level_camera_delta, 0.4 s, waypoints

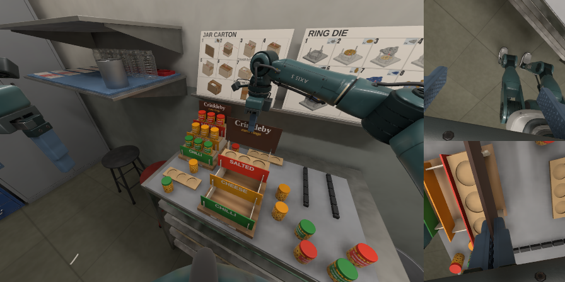R 146 264 449, 0 100 0, 46 0 89, 2. L -305 168 166, 0 100 0, 100 0 4, 110. Base. Head -2 36. Camera 562, 0 59 81, 100 0 0

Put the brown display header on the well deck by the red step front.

R501506501500500500498 L500500500 B500500500
